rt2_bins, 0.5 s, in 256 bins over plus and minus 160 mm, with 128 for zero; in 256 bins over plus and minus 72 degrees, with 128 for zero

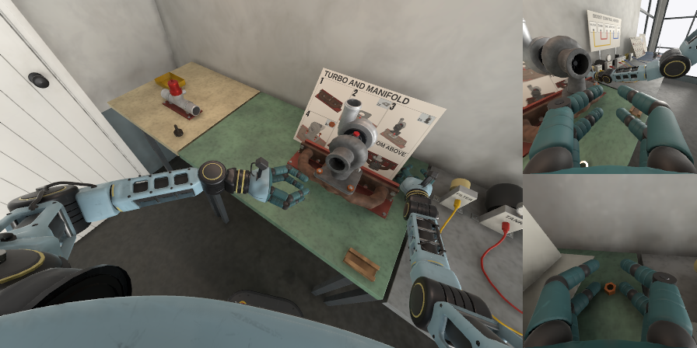R 670 -468 32, 93 -28 -24, -29 -96 -1, 27, tips 19 -21 131, 19 22 131, -19 21 131, -19 -22 131. L 400 -33 210, 15 -98 -14, -99 -15 0, 18, tips 19 18 131, 19 -17 131, -19 -17 131, -19 17 131. Base. Head 11 54. Camera 126 14 633, 57 12 -81, 20 -98 0

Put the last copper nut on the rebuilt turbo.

0 130 128 126 128 128 128 194 128 128 128 128 128 128 128 129 129 128 128 128 128 128 128 128 128 128 213 128 128 128 128 128 128 128 128 128 128 128 128 128 128 128 128 128
